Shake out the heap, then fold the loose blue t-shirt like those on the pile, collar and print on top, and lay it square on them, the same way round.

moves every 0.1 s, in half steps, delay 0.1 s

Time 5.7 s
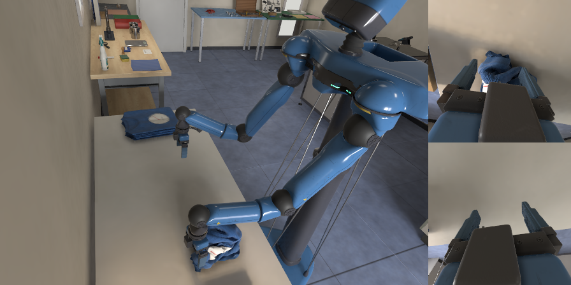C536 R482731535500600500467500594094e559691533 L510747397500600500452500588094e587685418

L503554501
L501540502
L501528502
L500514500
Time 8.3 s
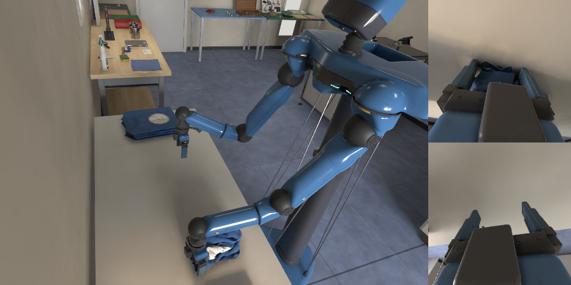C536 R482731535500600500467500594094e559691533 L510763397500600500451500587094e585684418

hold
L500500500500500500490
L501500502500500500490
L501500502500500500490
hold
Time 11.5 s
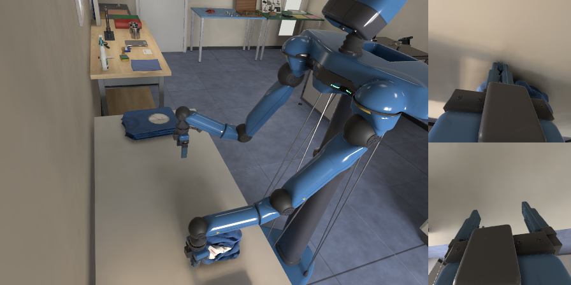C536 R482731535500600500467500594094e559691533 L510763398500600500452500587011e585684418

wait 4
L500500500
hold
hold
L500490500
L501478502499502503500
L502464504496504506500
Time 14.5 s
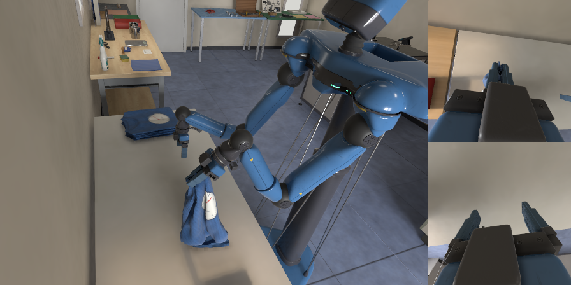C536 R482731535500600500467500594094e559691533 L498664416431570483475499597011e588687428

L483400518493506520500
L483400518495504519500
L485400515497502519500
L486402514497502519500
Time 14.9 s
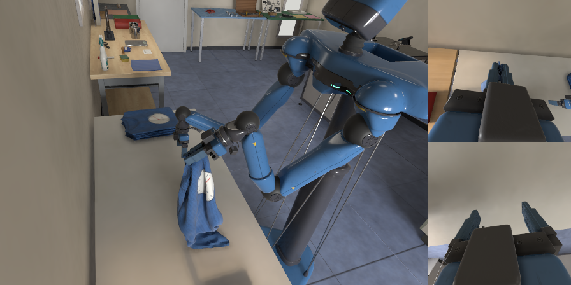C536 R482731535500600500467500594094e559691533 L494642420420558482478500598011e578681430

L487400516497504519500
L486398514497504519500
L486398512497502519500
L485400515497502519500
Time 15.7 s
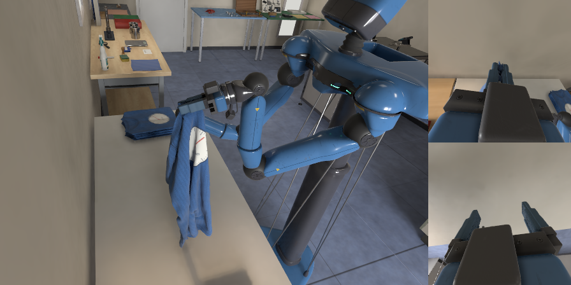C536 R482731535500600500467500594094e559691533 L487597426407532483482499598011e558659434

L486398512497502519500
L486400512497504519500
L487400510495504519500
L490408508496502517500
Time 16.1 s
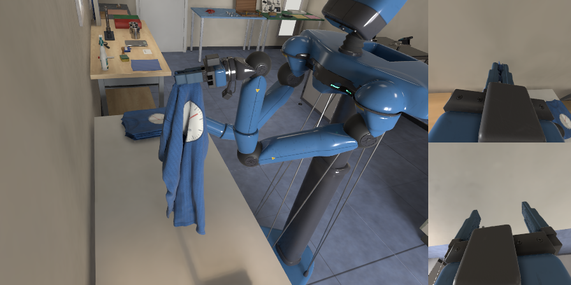C536 R482731535500600500467500594094e559691533 L484575428403518484484499599011e550646437

L492420507498502516500
L493434505497502514500
L493446503497502510500
L495458504499502507500
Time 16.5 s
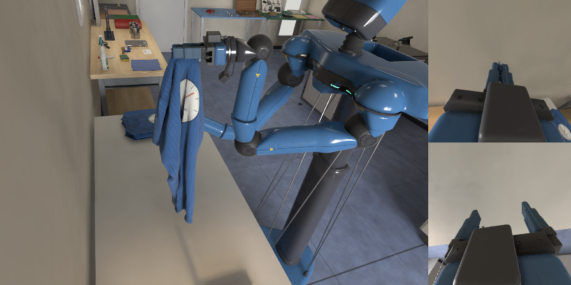C536 R482731535500600500467500594094e559691533 L482559430401507485485500599011e546635438

L499470503500500506500
L500486500500500504500
L500494500
hold
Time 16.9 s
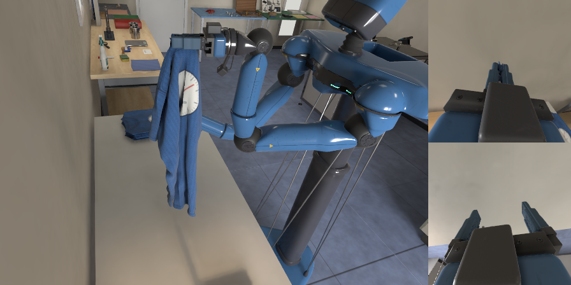C536 R482731535500600500467500594094e559691533 L481553430401504485485500599011e545631438

hold
L503500501
hold
hold
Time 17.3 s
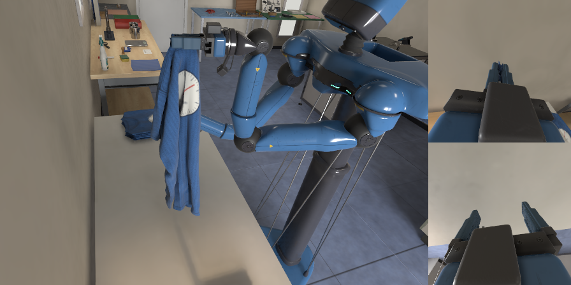C536 R482731535500600500467500594094e559691533 L481553430401503486486500599011e545631438

hold
hold
hold
hold
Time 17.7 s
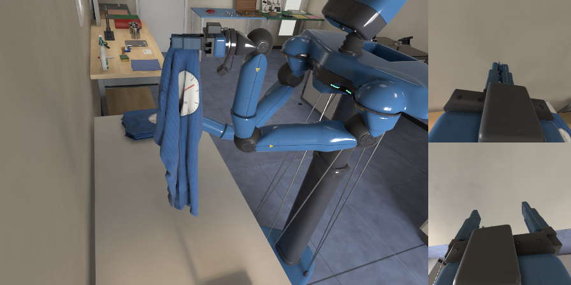C536 R482731535500600500467500594094e559691533 L481553430401503486485500599011e545631438

hold
hold
L500450500
L502422499
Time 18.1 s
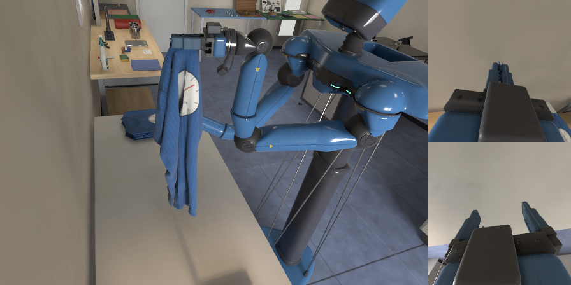C536 R482731535500600500467500594094e559691533 L481553430401504486485500599011e545631438

L503516501
L503616501
L499538498
L499402498
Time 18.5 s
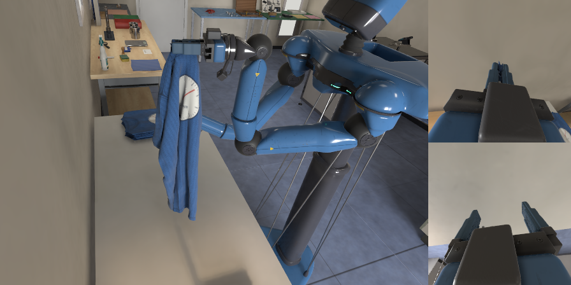C536 R482731535500600500467500594094e559691533 L481559430401503486486500599011e546635438

L503450501
L506592504
L501562502
L499418498
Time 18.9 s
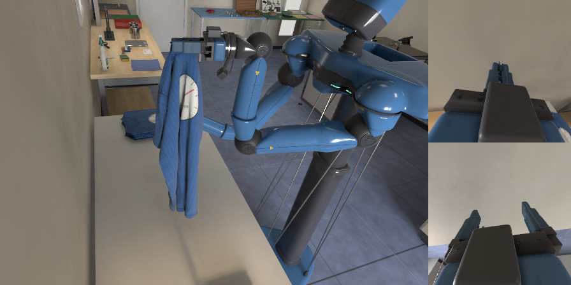C536 R482731535500600500467500594094e559691533 L481559430401504486486500599011e546634438

L502430499
L503570503
L501604502
L499514498
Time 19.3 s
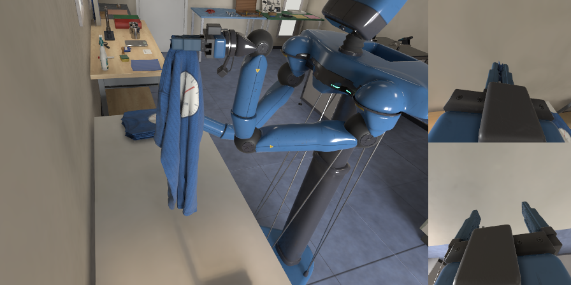C536 R482731535500600500467500594094e559691533 L481558430401504486486500599011e546632438

L499456498
L503468501
hold
hold
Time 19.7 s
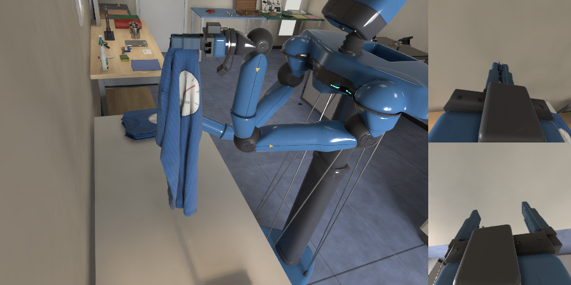C536 R482731535500600500467500594094e559691533 L481553430401504485485500599011e545631438

hold
hold
hold
hold
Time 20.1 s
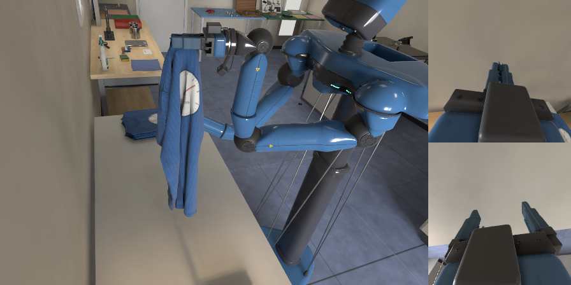C536 R482731535500600500467500594094e559691533 L481553430401503486485500599011e545631438

hold
hold
hold
hold
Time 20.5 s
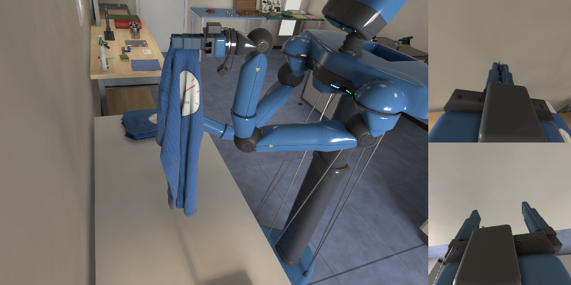C536 R482731535500600500467500594094e559691533 L481553430401503486486500599011e545631438

hold
hold
hold
hold
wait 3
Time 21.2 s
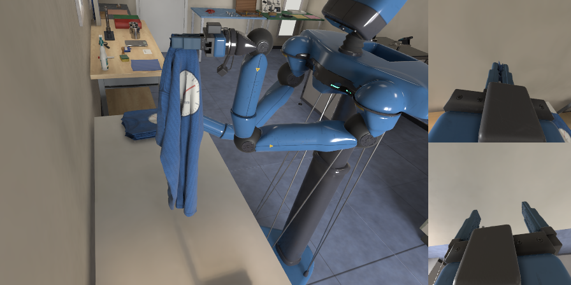C536 R482731535500600500467500594094e559691533 L481553430401503486486500599011e545631438

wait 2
L488500496500502500500
L473500492
L458500487
L444500484500502500500
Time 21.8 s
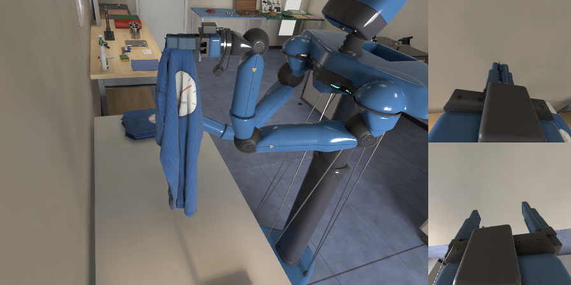C536 R482731535500600500467500594094e559691533 L477554429401504486486500599011e545631437

L430504481
L420506479500504500500
L410510474
L404514472501504502500
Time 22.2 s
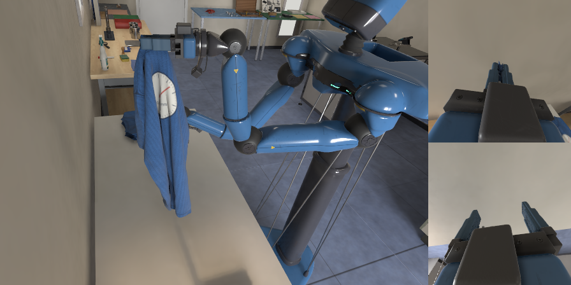C536 R482731535500600500467500594094e559691533 L460555425401504488488500599011e544628432

L408518475499504503500
L415520476498504501500
L424524479500504500500
L434526482501504502500
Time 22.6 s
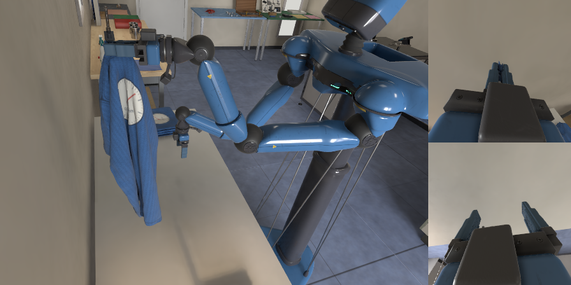C536 R482731535500600500467500594094e559691533 L439559419401504490490500600011e543623427

L445526486501504502500
L454530488500504500500
L467532492498504501500
L479532496498504501500
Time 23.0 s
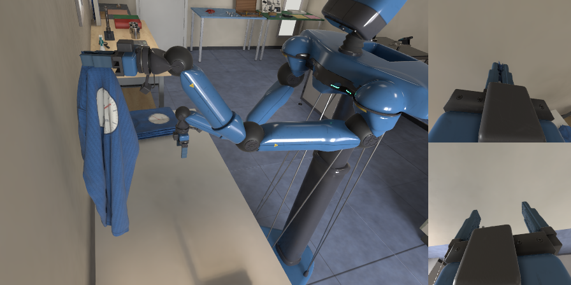C536 R482731535500600500467500594094e559691533 L427566416400504493493500600011e543620424

L491536499501504497500
L500544500501502493500
L507556501501502491500
L510566504500502489500
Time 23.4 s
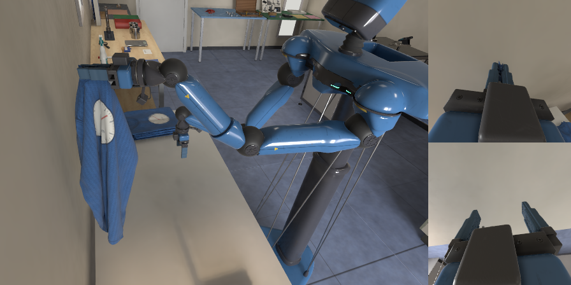C536 R482731535500600500467500594094e559691533 L425576415400507495495500600011e544623423

L513576505500500489500
L517584506500500489500
L520590507501500487500
L521590509501500487500
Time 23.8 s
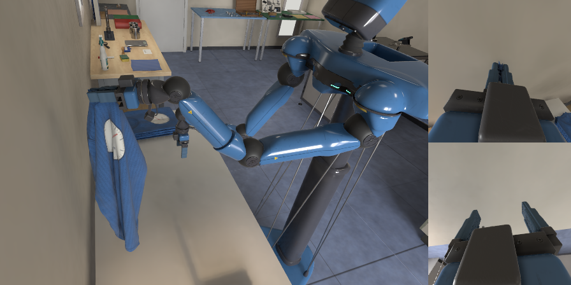C536 R482731535500600500467500594094e559691533 L428594416401515495495500600011e546635424

L523590510500500489500
L525588509500500489500
L525582509501500487500
L525576509501500487500
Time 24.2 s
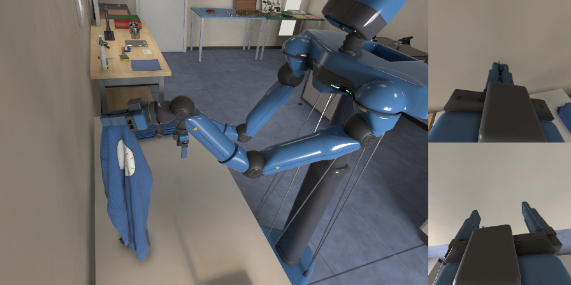C536 R482731535500600500467500594094e559691533 L434614418403524495495500600011e552649425

L527572508503498486500
L532572509502496484500
L534570510502496484500
L537568511502496484500
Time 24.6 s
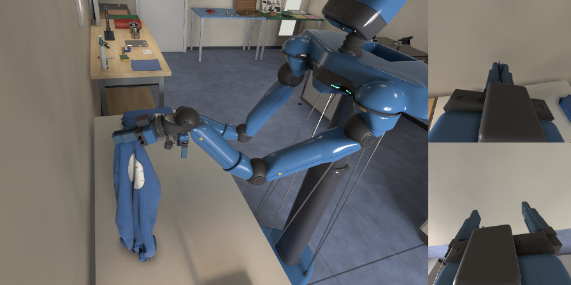C536 R482731535500600500467500594094e559691533 L440630420407535493492499600011e557658427

L541568511502498484500
L544568512502498484500
L547566513502496484500
L548566513502496484500
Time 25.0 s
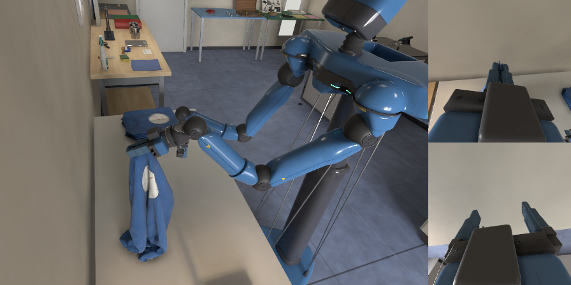C536 R482731535500600500467500594094e559691533 L449645423412546492490499599011e563667429

L551566514502496484500
L552566516504496483500
L554564515504496483500
L555564514502496484500
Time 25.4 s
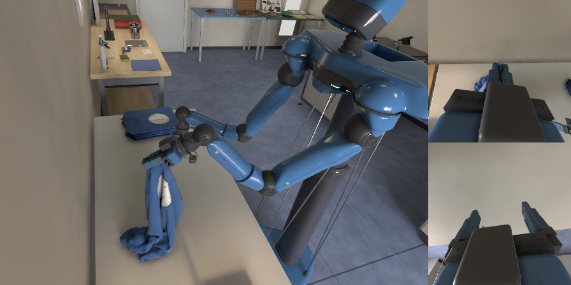C536 R482731535500600500467500594094e559691533 L460660426418556490487498599011e571675431

L555564514501496482500
L556562516501496482500
L559562517502496484500
L558562515502496484500
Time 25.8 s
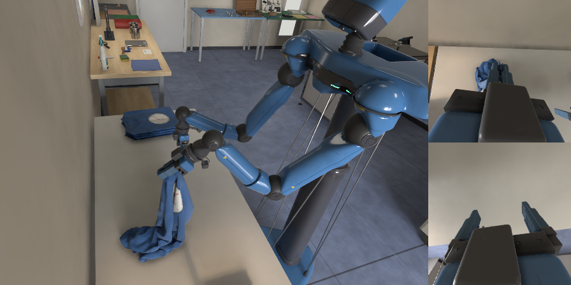C536 R482731535500600500467500594094e559691533 L473674429426566488483499599011e580682433

L558562515502498484500
L558562515502498484500
L558562515502496484500
L558560515502496484500
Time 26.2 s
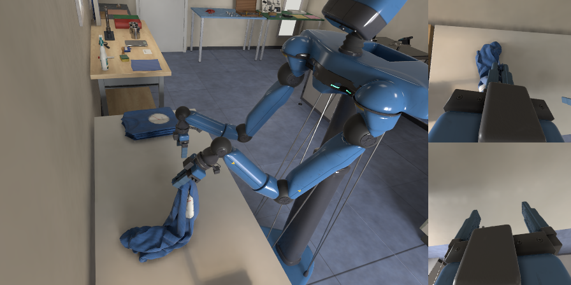C536 R482731535500600500467500594094e559691533 L486688432434574488481499598011e590688434

L558560515502496484500
L555562514504496483500
L554562515504496483500
L554562515503496486500
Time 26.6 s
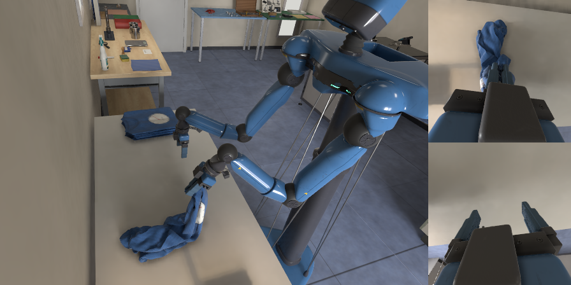C536 R482731535500600500467500594094e559691533 L498702435444582488478499597011e600693435

L554562515503496486500
L555562512505496485500
L555562512505496485500
L555562514505496485500
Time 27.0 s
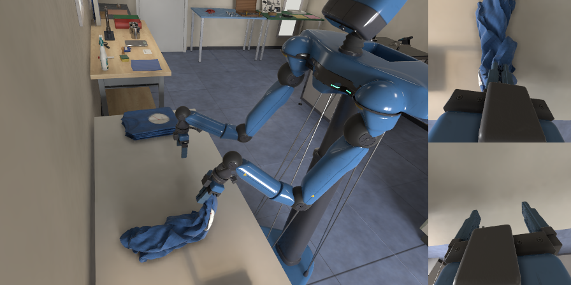C536 R482731535500600500467500594094e559691533 L510716438454588488474499597010e609696434

L556562516505496485500
L555562514505496485500
L555560514503496486500
L558556515504496488500
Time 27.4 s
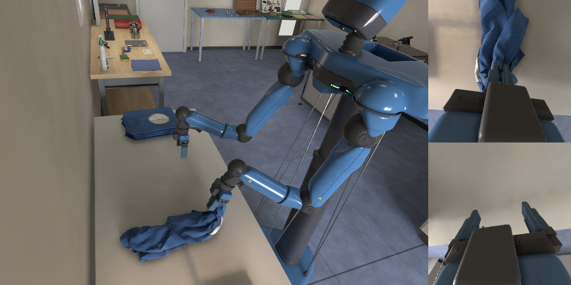C536 R482731535500600500467500594094e559691533 L523730442464593490471499596010e618698434

L560554514505496487500
L560554514505496485500
L561552516505496485500
L561548518505496485500
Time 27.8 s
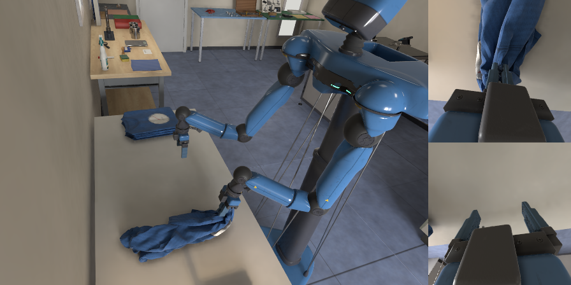C536 R482731535500600500467500594094e559691533 L536743445474596492469500595010e627699432

L564544519504498488500
L565540521503498490500
L560534521503498492500
L553526519503500492500
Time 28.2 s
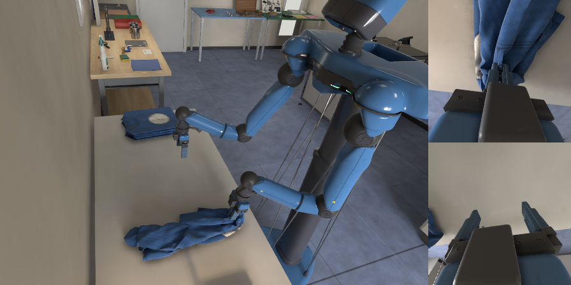C536 R482731535500600500467500594094e559691533 L550752449483598494467500594010e636699430

L545520516
L538518513502500495500
L528514510
L521508509
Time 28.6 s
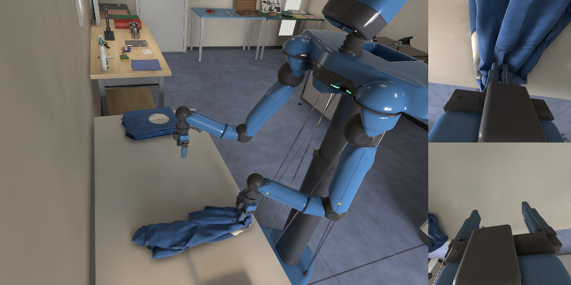C536 R482731535500600500467500594094e559691533 L559757452486599495467500594010e642699428

L512504504
hold
hold
hold
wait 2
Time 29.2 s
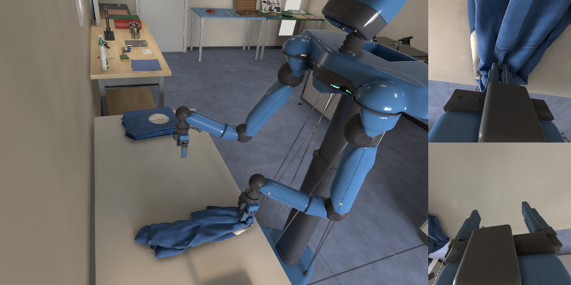C536 R482731535500600500467500594094e559691533 L561758453487599496467500594010e644699427

L500500500500500500537
hold
hold
hold
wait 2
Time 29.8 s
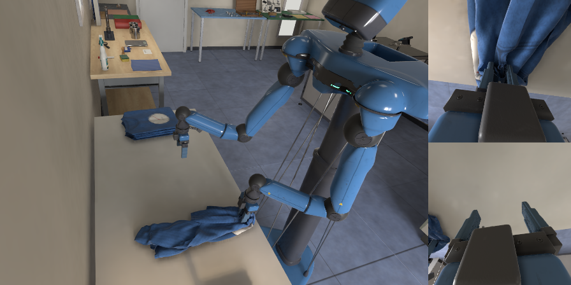C536 R482731535500600500467500594094e559691533 L561758453487599496467500594034e644699427

hold
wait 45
L501498502
hold
L500492500501500497500
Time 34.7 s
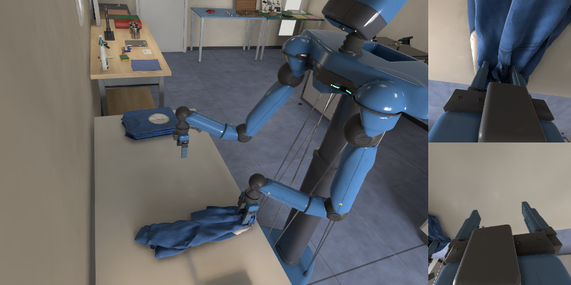C536 R482731535500600500467500594094e559691533 L561757453487599496467500594047e644699427

L500482500502502495500
L500472500502504495500
L499462498500504496500
L497460499501504493500
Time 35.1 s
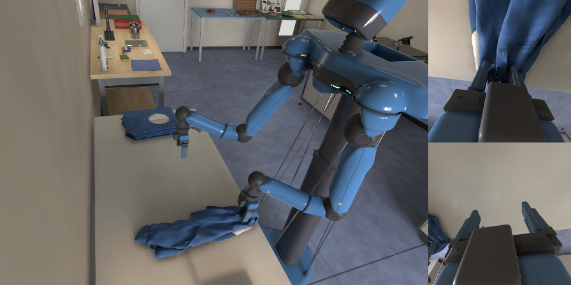C536 R482731535500600500467500594094e559691533 L561753453490599497469499595047e643699427

L496466500501502493500
L493478499502504495500
L491488495502506495500
L485494491501506493500
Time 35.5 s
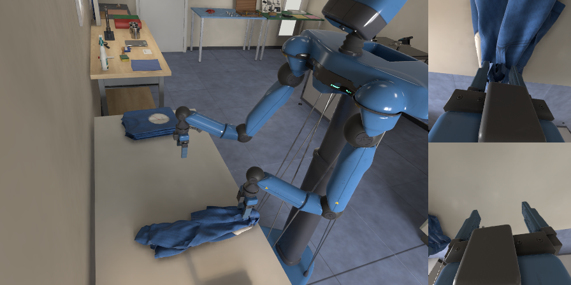C536 R482731535500600500467500594094e559691533 L560746453494600499472499596047e639699429

L480496489501506493500
L474496485500506494500
L471498482500506496500
L476498484501504497500
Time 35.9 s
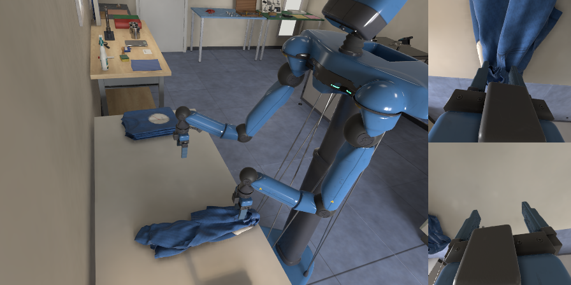C536 R482731535500600500467500594094e559691533 L555746450499600500476500597047e633699431

L490500491501502497500
hold
hold
hold
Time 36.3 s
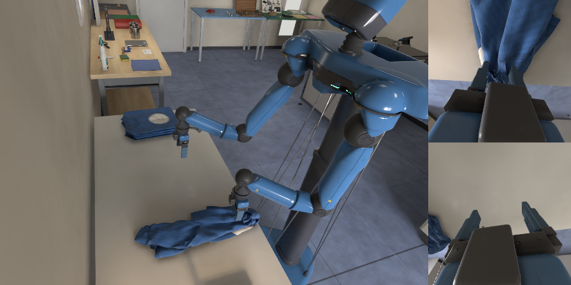C536 R482731535500600500467500594094e559691533 L553746448501600500478500597047e630699432

hold
hold
L499514503
L499530503
L499536503
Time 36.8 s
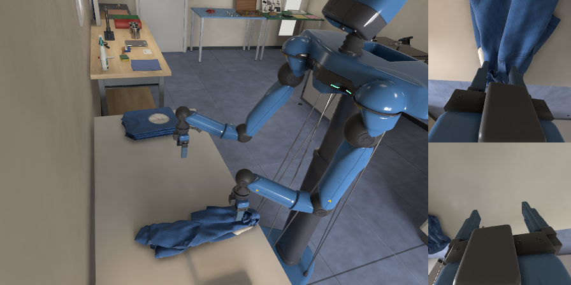C536 R482731535500600500467500594094e559691533 L553747449500600500478500597047e630699432

L497536503498498501500
L497536503
L497534503
L499520503
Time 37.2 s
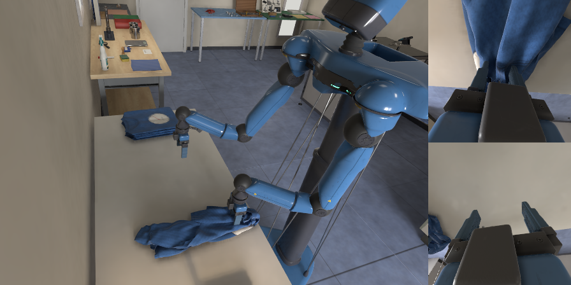C536 R482731535500600500467500594094e559691533 L552755449500600499477501597047e630699432

hold
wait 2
L500500500500500500490
L500500500500500500490
L500500500500500500490
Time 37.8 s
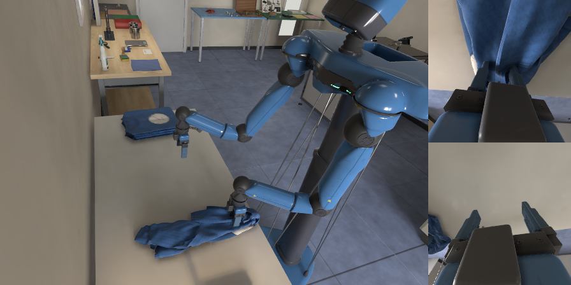C536 R482731535500600500467500594094e559691533 L552758450500600500477501597047e630699432

hold
L502500499500500500490
L502500499500500500490
L500500500500500500490
